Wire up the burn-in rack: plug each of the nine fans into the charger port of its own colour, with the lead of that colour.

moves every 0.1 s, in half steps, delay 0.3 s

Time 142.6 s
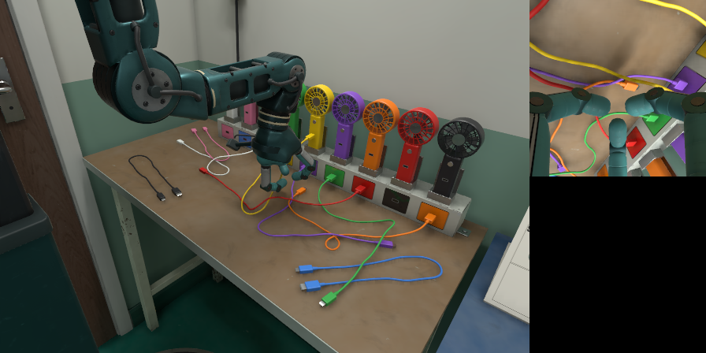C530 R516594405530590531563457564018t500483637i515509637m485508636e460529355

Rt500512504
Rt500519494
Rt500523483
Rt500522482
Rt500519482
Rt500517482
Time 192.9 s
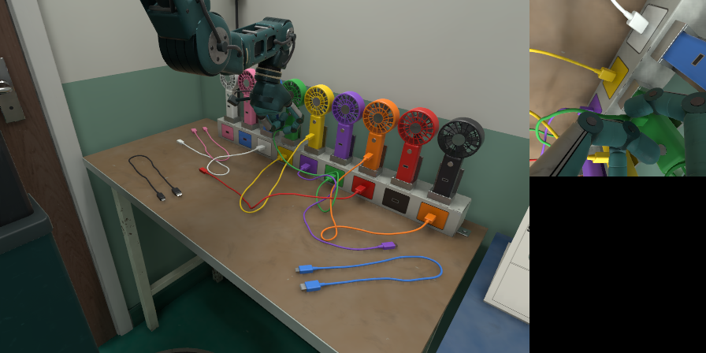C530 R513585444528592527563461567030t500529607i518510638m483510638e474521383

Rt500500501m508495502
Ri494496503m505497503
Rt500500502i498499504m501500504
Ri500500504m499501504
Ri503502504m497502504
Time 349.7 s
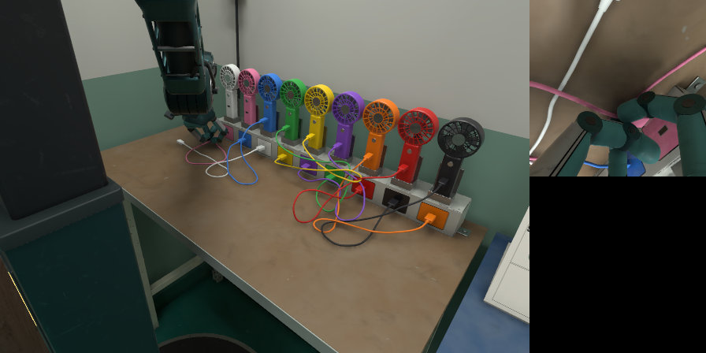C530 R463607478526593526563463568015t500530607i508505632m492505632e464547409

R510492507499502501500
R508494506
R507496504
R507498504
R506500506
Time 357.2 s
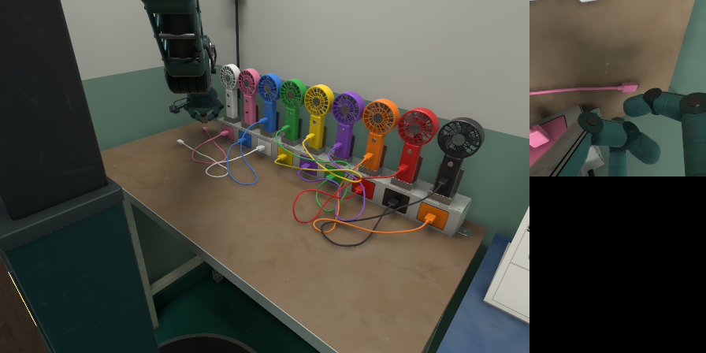C530 R455599500493586550488449585024t500530606i513508637m487508637e463539419

R500526511t500500499
R500522506
R499520501t500500501
R499514501t500500502
R498508504
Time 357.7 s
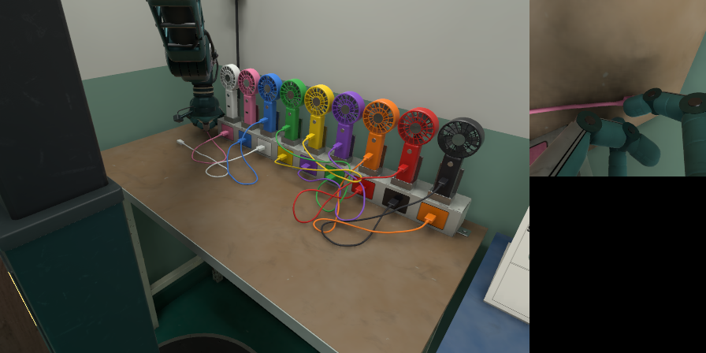C530 R455607504492586550486449585023t500529604i513508637m487508637e463532426

R498502507
R498500507
Rt500500498
R499498501
hold
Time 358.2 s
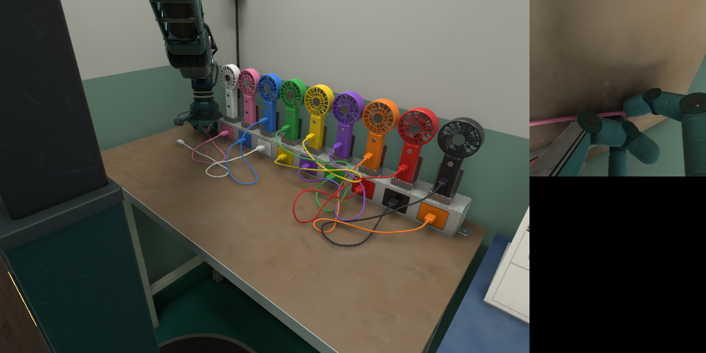C530 R454610506492586550486449585023t500529606i513508637m487508637e462529429

hold
hold
R500502500t500500501
Rt500500502
hold
hold
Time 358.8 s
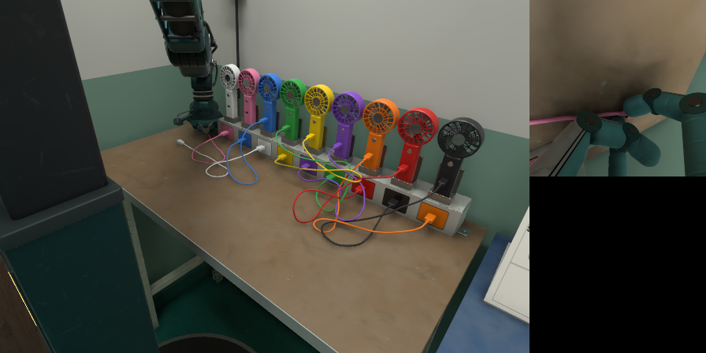C530 R454610506492586550486449585023t500529604i513508637m487508637e462528430

Ri492495501m508495501
Rt500500499i487492489m513492489
Rt500500498i487492488m513492488
Ri489494488m513492487
Rm513493487
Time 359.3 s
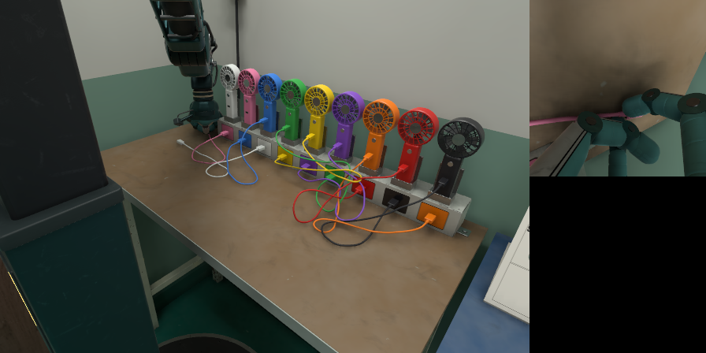C530 R454610506492586550486449585019t500529606i511506637m489506637e462528430

Rm512493487
Rt500500501
hold
hold
R500496500
R500486500e500490497
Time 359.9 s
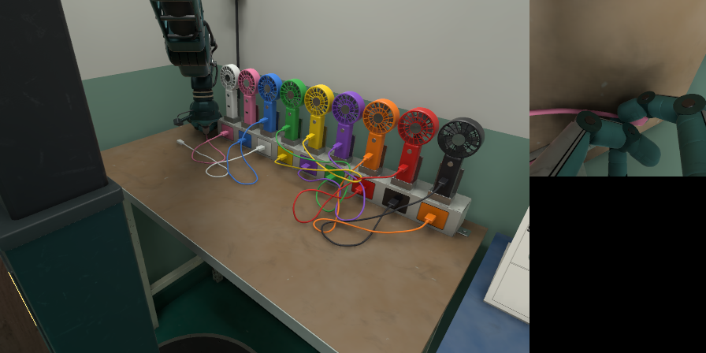C530 R454610506492586550486449585015t500529605i508505633m492505633e462528430

R500472500e500472500
R500456500e500462497
R501446499e500466492
R501450499e500464494
R500456500e501460499
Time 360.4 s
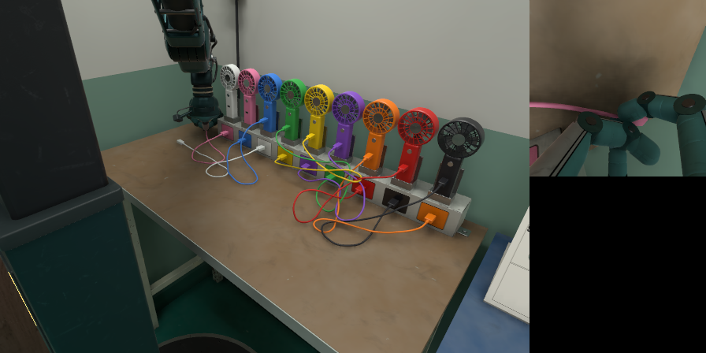C530 R454604506492586550486449585015t500529605i508505633m492505633e462524430

R500460500e500458500
R500460500e500458500
R500458500e500458500
R500458500e500458500
R500460500e500458500
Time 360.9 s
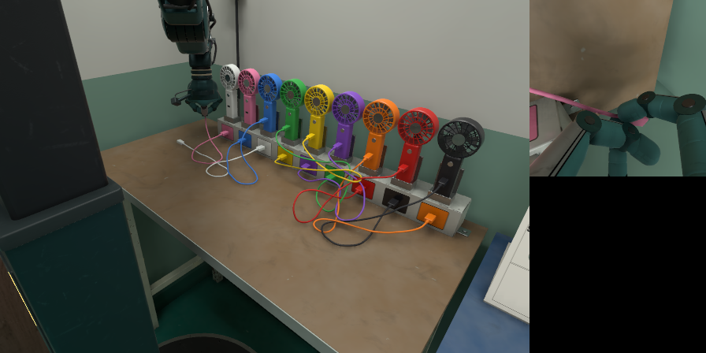C530 R454593506492586550486449585015t500529605i508505633m492505633e462516429

R500460500e500460500
R500462500e500460500
R500470500e498454504
Re500462506
R500496500
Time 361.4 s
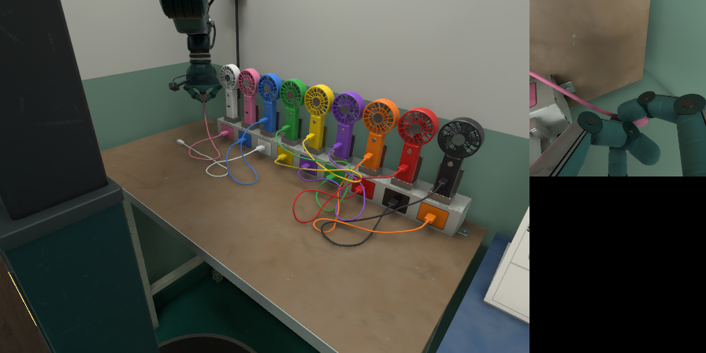C530 R454583506492586550486449585015t500529605i508505633m492505633e462505429

hold
R500498500
hold
hold
R496498493
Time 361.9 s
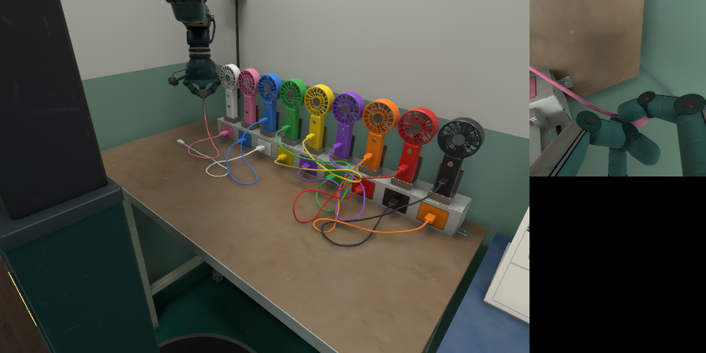C530 R454580506492586550486449585015t500529605i508505633m492505633e462498430

R493500481500504500500
R487502460500510500500
R480500441499514499500
R472500419497520500500
R469500406497526500500
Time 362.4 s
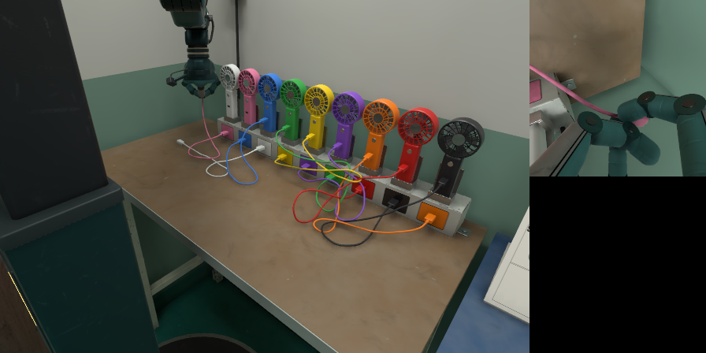C530 R453580503493586550488449585015t500529605i508505633m492505633e462501427

R479504396497532500500
R493504394497540500500
R510504397494546500500
R527502403494552500500
R546502421494554500500
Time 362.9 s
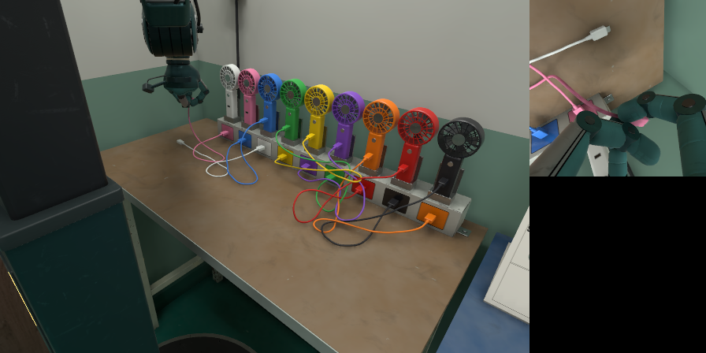C530 R448581480505587549507451587015t500529605i508505633m492505633e460518406

R564504439494554503500
R583506471493548504500
R596510503493540504500
R588514524493530504500
R568516532491518505500
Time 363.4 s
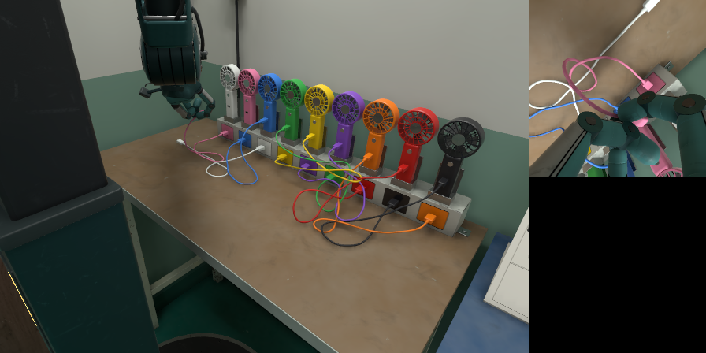C530 R459581459524590537547456576015t500529605i508505633m492505633e464526387

R544514529493508504500
R528508523494502503500
R518506516497500503500
R512504510
R506502506499500501500
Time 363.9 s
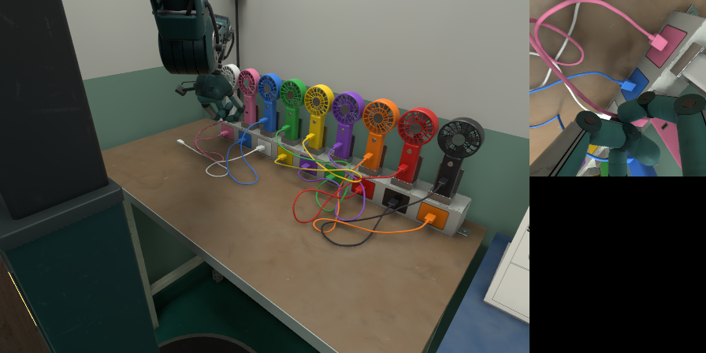C530 R477585465527593526562463569015t500529605i508505633m492505633e469524395

R503500503
hold
hold
R504496502499502499500
R508494506499506499500
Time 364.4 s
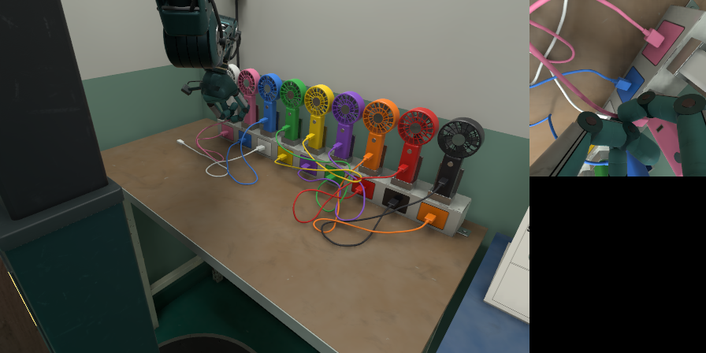C530 R479586467525594525563465569015t500529605i508505633m492505633e471522399

R511492509499506499500
R511494509499504499500
R510496507499502499500
R507498507
R506500506
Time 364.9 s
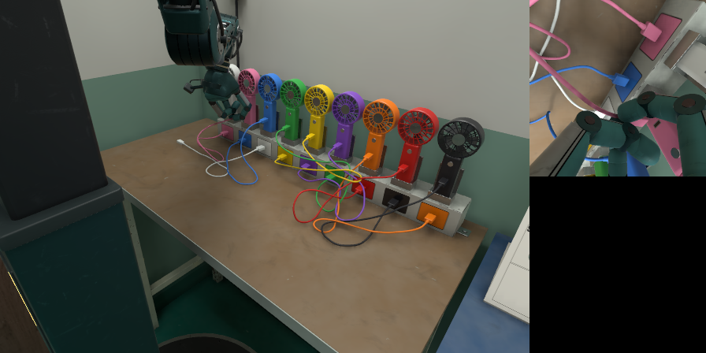C530 R481585468527594523565465568015t500529605i508505633m492505633e471521400

R504500504
R504500504
R504498504
R506498506
R506500506
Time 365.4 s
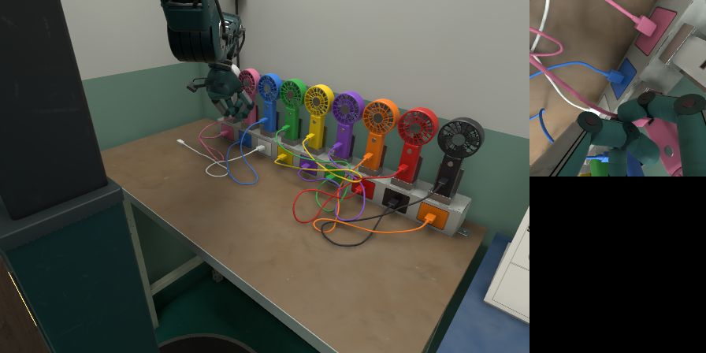C530 R483585469527594522565465567015t500529605i508505633m492505633e472520403

R510500510
R515500516
R519498520t500500501
R522498523501502499500
R525496523
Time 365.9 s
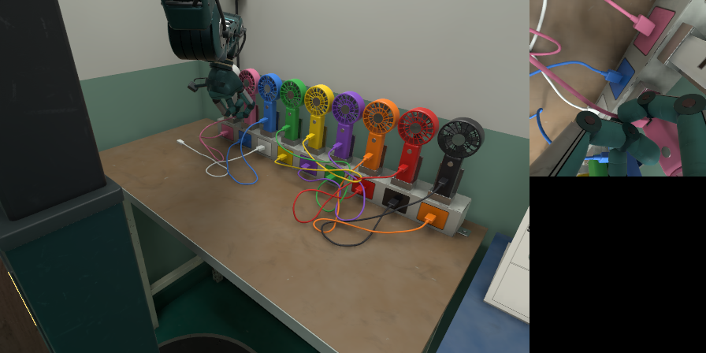C530 R483585470527594522565466568015t500529605i508505632m492505632e472520404

R525496521t500500499
R518496513t500500498
R511498506
R508498506
hold
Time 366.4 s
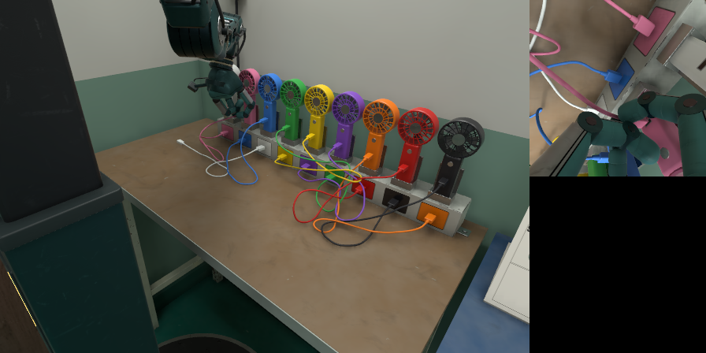C530 R483585470527594521565466568015t500529606i508505631m492505631e473519405

R507498507
hold
hold
R504500504t500500502
R500500500
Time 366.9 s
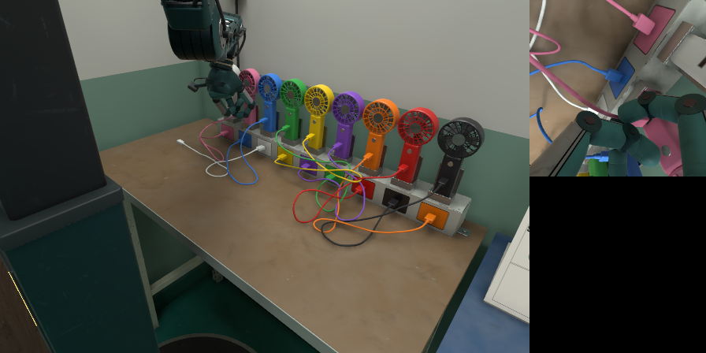C530 R483584470528594522565465568015t500529604i508505632m492505631e472520404

R494500494t500500499
R489500488
R486500485
R489500488
R495500491
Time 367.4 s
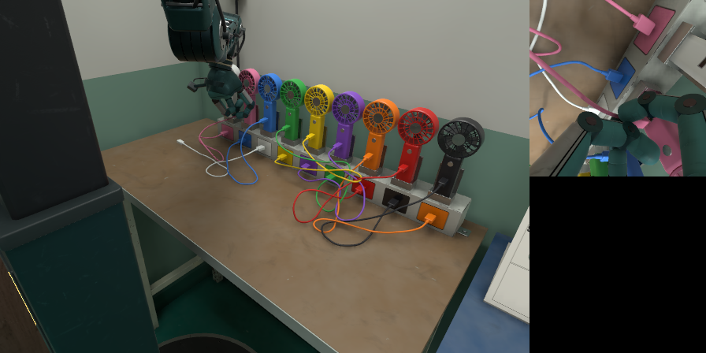C530 R483584469528594522565465567016t500529605i508505632m492505632e472520403

R497500497
hold
R500500500
hold
hold
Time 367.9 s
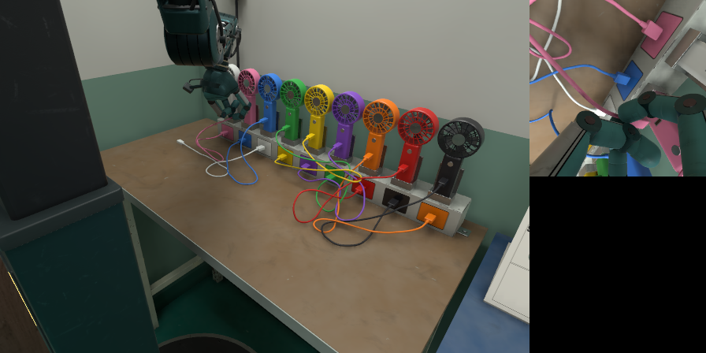C530 R481585467528594522565465567015t500529604i508505632m492505632e471521400

hold
R504502504497498503500
R508502509496496507500
R510502510496496507500
R508500509
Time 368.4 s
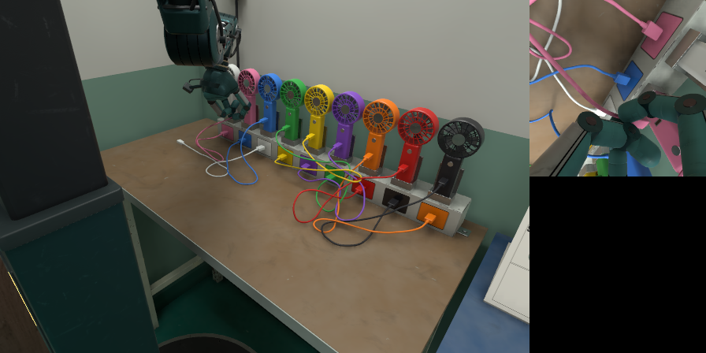C530 R481585467528594522565465567015t500529604i508505632m492505632e471521400

R507500507
R504500504
R504500504
R504498504
R506498506
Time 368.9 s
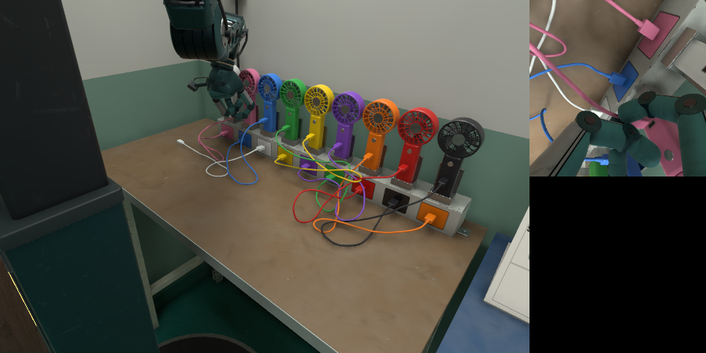C530 R483585469524595520565469570015t500529604i508505632m492505632e473519404

R507498507
R511498512
R514498515
R519498520
R522498523
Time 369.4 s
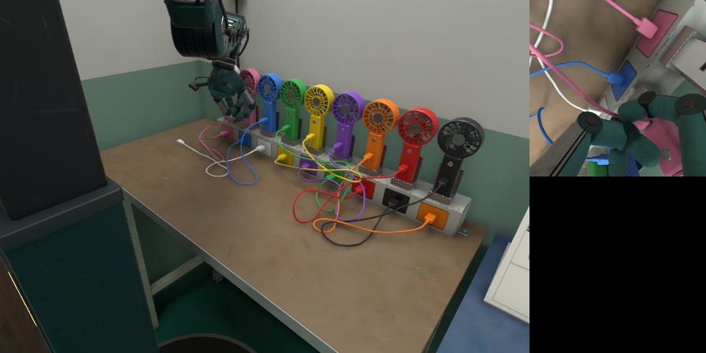C530 R483585470524595520565470570015t500529604i508505632m492505632e473519406

Rt500500501
Rt500500502
R507498507t500500503
R500498500
R499500499
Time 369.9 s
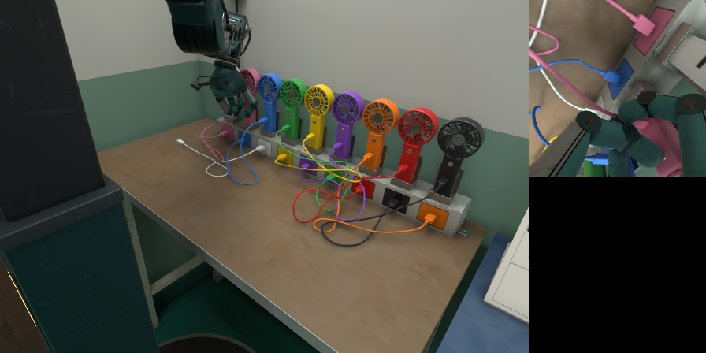C530 R484585471523595519564470570016t500529604i508505631m492505631e474517408

Rt500500498
hold
hold
Ri511506504m489506504
Ri515509509m485509509
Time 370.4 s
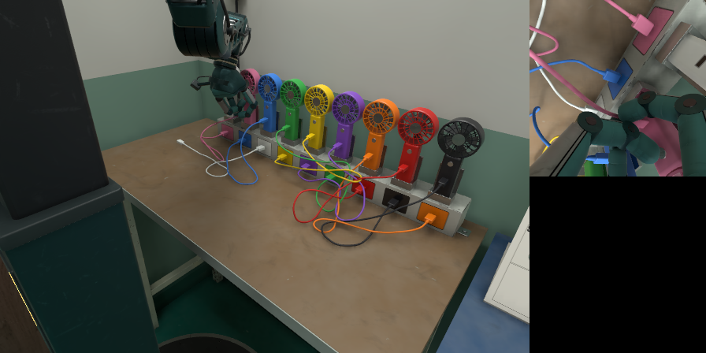C530 R484585471524595520565469570015t500529606i508505632m492505632e473518406

Rt500500501
Ri509505507m493504507
Rt500500502i496498504m505497504
Ri492495502m508495502
Ri492495502m508495502
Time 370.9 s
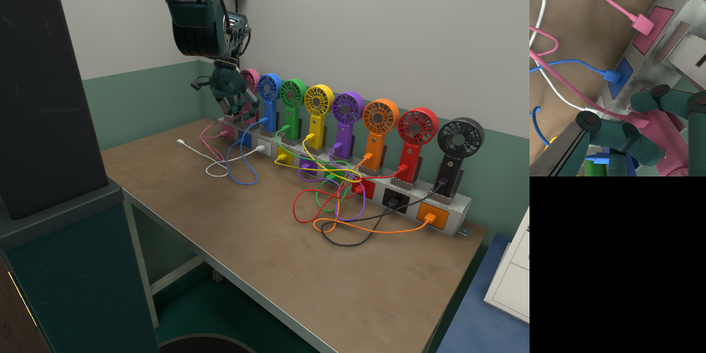C530 R484585471524595520565469570036t500529605i522512640m479512640e473518406

Ri494496503m505497503
Rm502499504
Ri499500504m500500504
Ri502501505m497502505
Rt500500499i503502505m496502505
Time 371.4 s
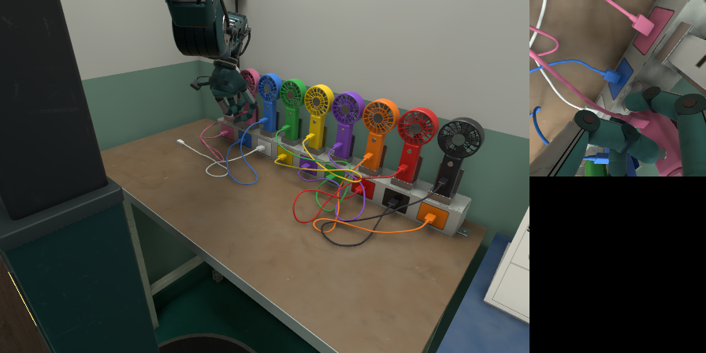C530 R484585471524595520565469570024t500529607i514508645m487508645e473518406

R500498500501500499500t500489513i489493489m511494489
R497484497503500497500t500467528i492495487m508495487
R494468494507500493500t500459528i498499488m502499488
R488460490515498486500t500465518i505503493m495503493
R478462480520496481500t500478508i505503495m495503495
R458462465526488475500t500491502i502501498m498501498
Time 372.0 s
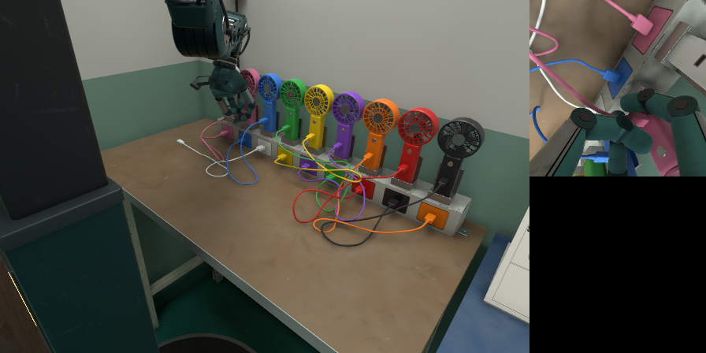C530 R484584470525595521565468569010t500519619i509505643m491505642e473519405

R443462460529476475500t500498500i501500500m499500500
R443476474522460485500i500500501m500500501
R449494496509446495500t500501500i500500501
R457506510499442501500t500501500
R461510517497440503500
